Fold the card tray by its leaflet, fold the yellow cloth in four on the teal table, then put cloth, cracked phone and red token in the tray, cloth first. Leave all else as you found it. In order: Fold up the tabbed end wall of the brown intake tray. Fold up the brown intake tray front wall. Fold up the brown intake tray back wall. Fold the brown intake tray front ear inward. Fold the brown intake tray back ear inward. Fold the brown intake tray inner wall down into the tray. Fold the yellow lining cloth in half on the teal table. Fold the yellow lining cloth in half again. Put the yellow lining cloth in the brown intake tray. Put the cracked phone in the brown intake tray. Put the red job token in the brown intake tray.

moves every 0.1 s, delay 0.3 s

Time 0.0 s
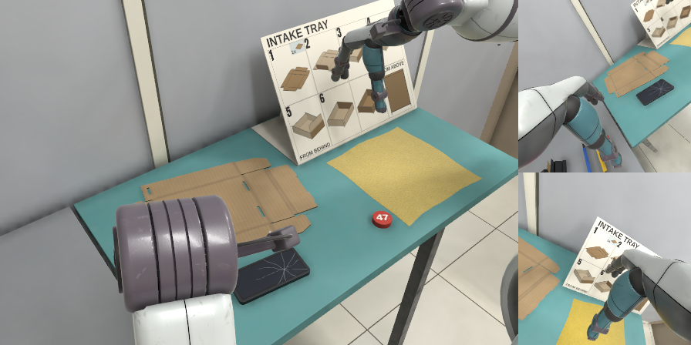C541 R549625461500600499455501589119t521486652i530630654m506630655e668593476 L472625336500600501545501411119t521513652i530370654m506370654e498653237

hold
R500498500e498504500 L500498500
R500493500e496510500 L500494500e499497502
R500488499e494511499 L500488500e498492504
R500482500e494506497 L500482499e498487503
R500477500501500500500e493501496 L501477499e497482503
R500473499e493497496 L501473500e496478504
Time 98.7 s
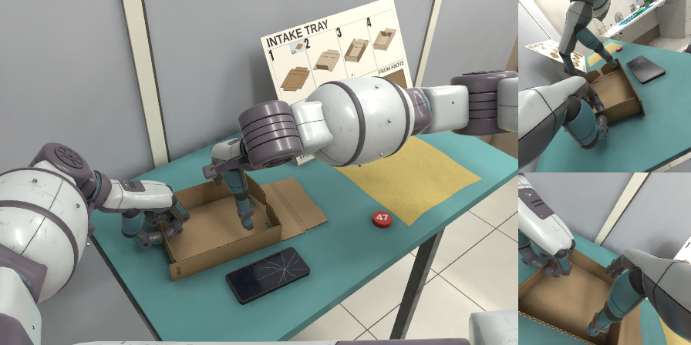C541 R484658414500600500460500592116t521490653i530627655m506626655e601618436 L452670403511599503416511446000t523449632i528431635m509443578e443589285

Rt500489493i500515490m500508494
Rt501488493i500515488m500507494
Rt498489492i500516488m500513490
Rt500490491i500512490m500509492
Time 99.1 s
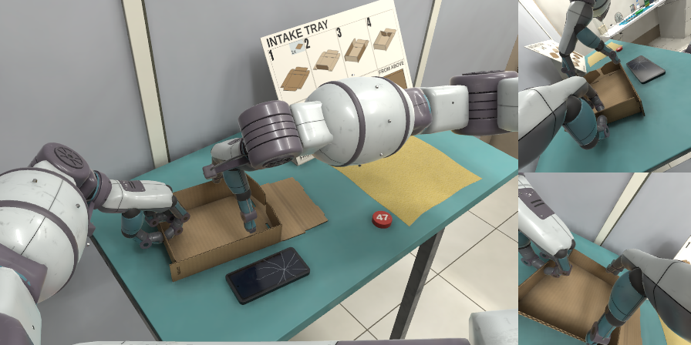C541 R484658414500600500460500592119t521479648i530632653m506637651e601618436 L452670403511599503416511446000t523449632i528431635m509443578e443589285

Rt500491491i500510491m500512490
R500504501t501494494i500506494m500508493
R500509501t500496495m500507494
R499510501t500498497
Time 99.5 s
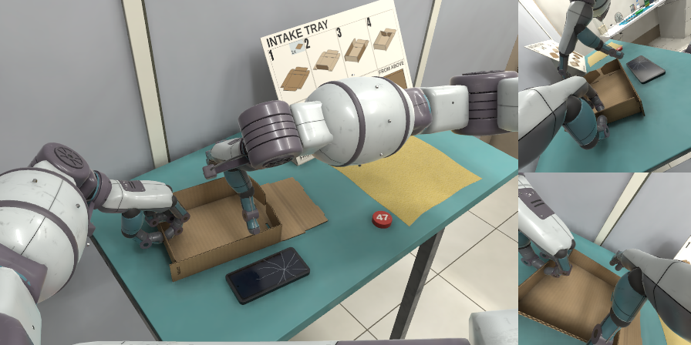C541 R484658414500600500460500592119t521462637i530654637m506651639e601618436 L452670403511599503416511446000t523449632i528431635m509443578e443589285

R499506500
R499505500
R499509501
R499513501e502502499
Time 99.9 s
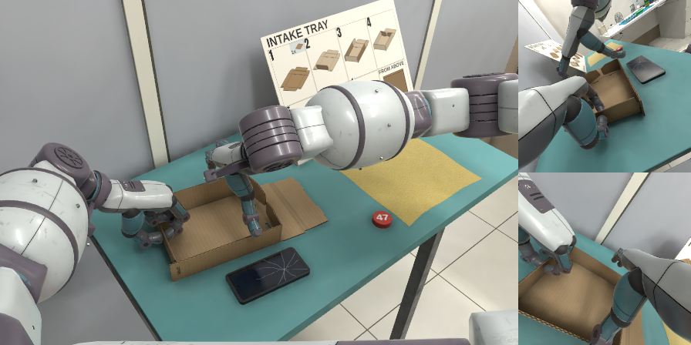C541 R484660415500600500460500592119t521456631i530660631m506660632e601619435 L452670403511599503416511446000t523449632i528431635m509443578e443589285

R500514501e502502499
R500510501
R500506500
hold
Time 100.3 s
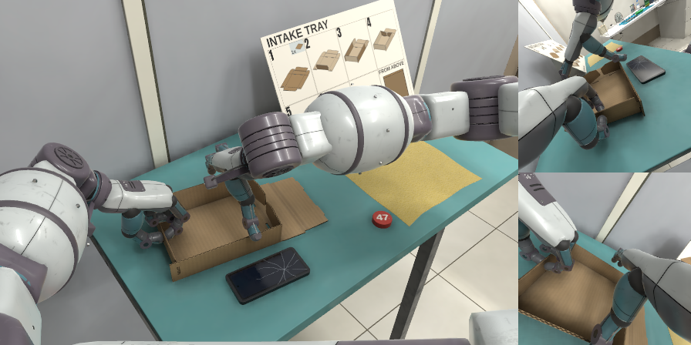C541 R484663415500600500460500592119t521457631i530660631m506660631e601620435 L452670403511599503416511446000t523449632i528431635m509443578e443589285

Rt500499499
Rt499499500i501498502m500498503
Rt491502504i502495506m500496507
Rt491505506
Rt491516512i501495505m499494506
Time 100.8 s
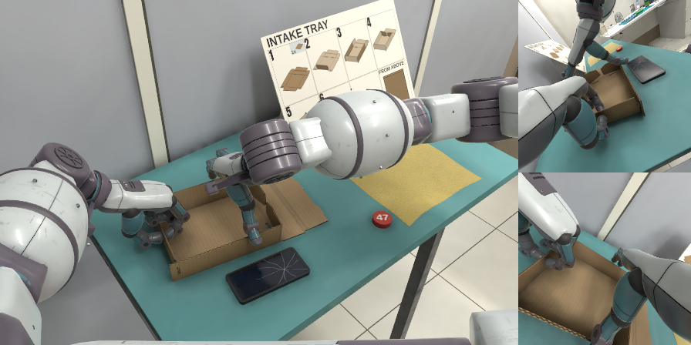C541 R484666414500600500460500592119t521456630i530660631m506660631e602621435 L452670403511599503416511446000t523449632i528431635m509443578e443589285

Rt491526514i502495505m499492506
Rt489518510i503495505m499491506
Rt490521510i503494506m499492505
Rt492522509i502492505
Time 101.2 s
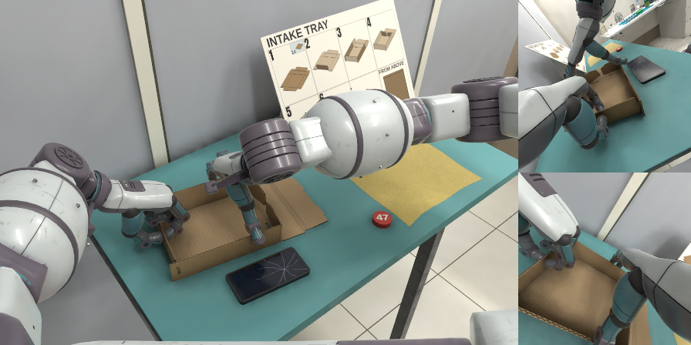C541 R484665414500600499460500592119t513461636i531657635m505658638e602620435 L452670403511599503416511446000t523449632i528431635m509443578e443589285

Rt491527509
Rt492531509i500494503
Rt495529509
hold
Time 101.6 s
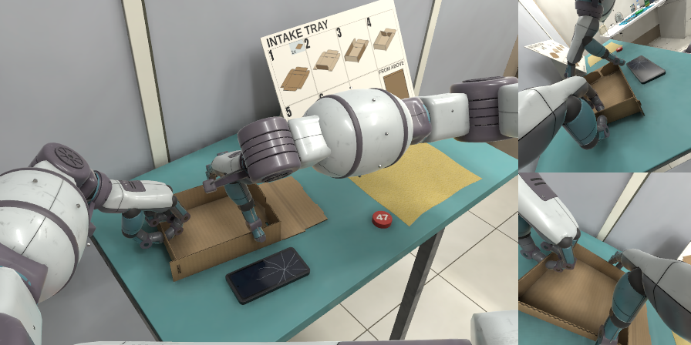C541 R484665414500600499461501592119t505470642i534654639m505655641e601620434 L453670403511599503416511446000t523448632i528431635m509443578e444589285

hold
Rt498518506i500495502m499495502
Rt499505502i500499501m500498501
Rt500499500i499500500m500500499
Ri500501500
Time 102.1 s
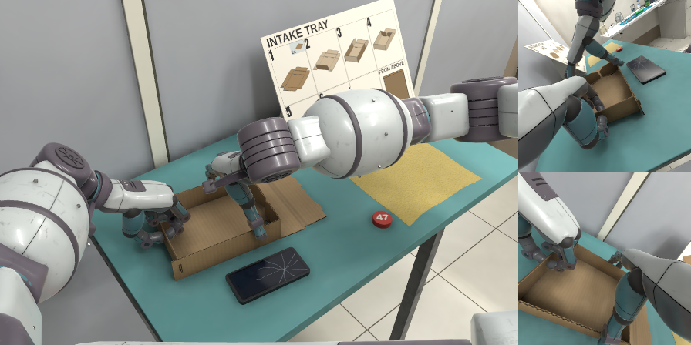C541 R484665414500600499461501592119t502474643i534655638m505657640e601620434 L453670403511599503417511446000t523448632i528431635m509444578e444589285

Rt500500499i500501499m500501499
Rt500502499i500501499m500502499
Rt500500497i500503497m500504497
Rt505494494i498506493m500505493
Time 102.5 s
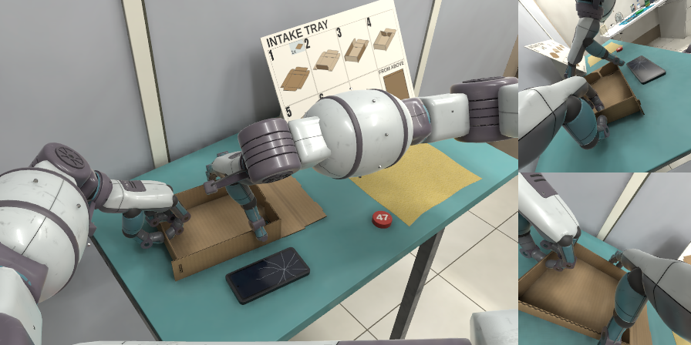C541 R484665414500600500461501592119t502470641i534656638m505657639e601620434 L453670403511599503417511446000t523448632i528431635m509444578e443589285

Rt512490492i497505492m500504492
R499502501t515489493i497502495m500501495
Rt513492495i498499498m500499498
R499498500i499498500m500498500
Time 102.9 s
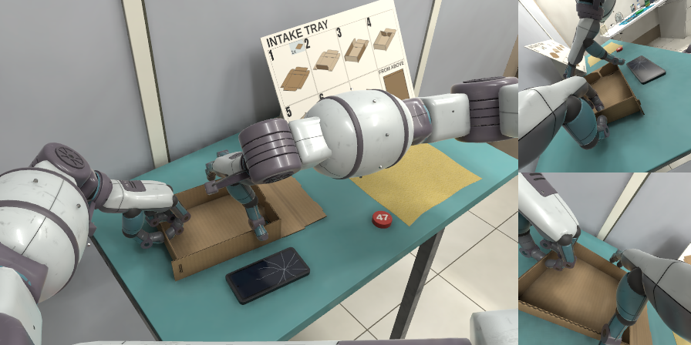C541 R484666414500600500460501592119t504467637i534659634m505661636e602621434 L453670403511599503417511446000t523448632i528431635m509444578e443589285

R499482500t504497499i499499501
R500467501500499500500t502498499
R504470504501494501500e507484513
R510484506503487501500e521485517
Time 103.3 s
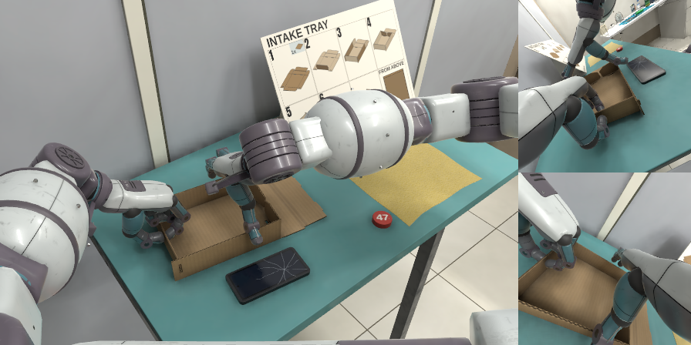C541 R484665414500600500460500592119t520457631i531660630m505661631e602620435 L453670403511599503417511446000t523448632i528431635m509444578e443589285

R514495508503483501500e531489517
R515498508503482502500e536491516
R516501508502482503500
R516502508502482503500
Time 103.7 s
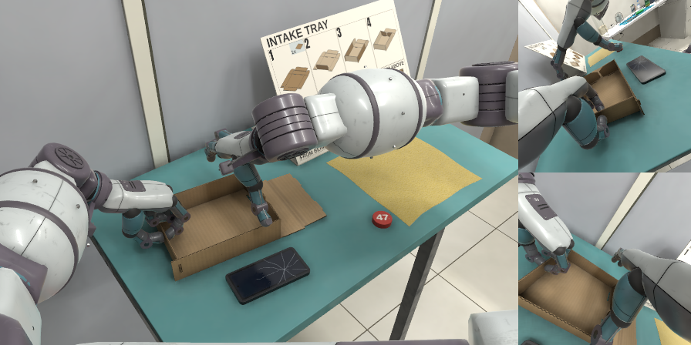C541 R486655416499600502452497587119t521456630i530660630m505661631e605615439 L453670403512599503417512446000t523448632i528431635m509444578e443589285

R515502508502482503500
R515501508502482503500
R516501509501482503500e540488510
R516501509501482503500e541486509
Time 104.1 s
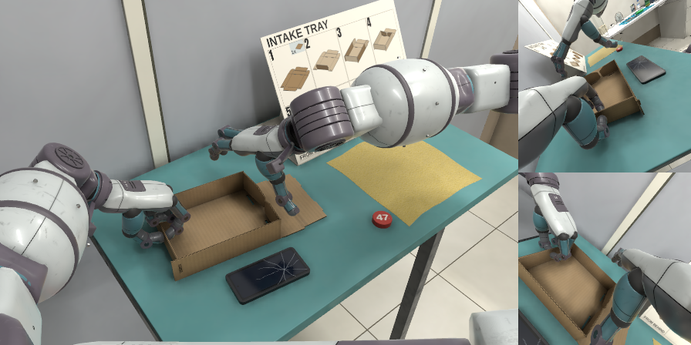C541 R494654419493600507428491569119t521456630i530660630m505661631e621612445 L453670403511599503417511446000t523448632i528431635m509444578e443589285

R516501509501482504500e540486507
R516502508501482504500
R516502509500482504500
R515501509500482504500
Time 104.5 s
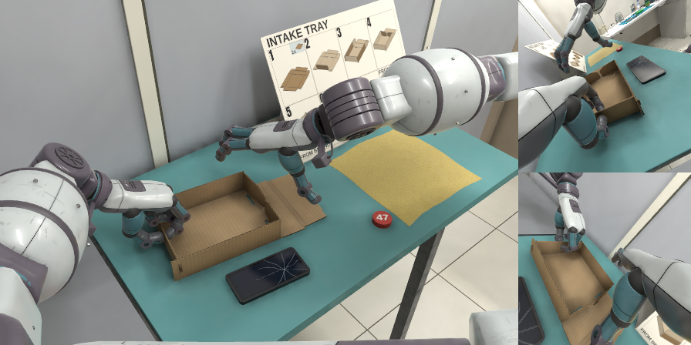C541 R501654422487599508413485547119t521456630i530660630m505661631e637607449 L453670403511599503417511446000t523448632i528431635m509444578e443589285

R515501510499482504500
R516502509499481504500
R516502510499482504500
R515501510499482504500
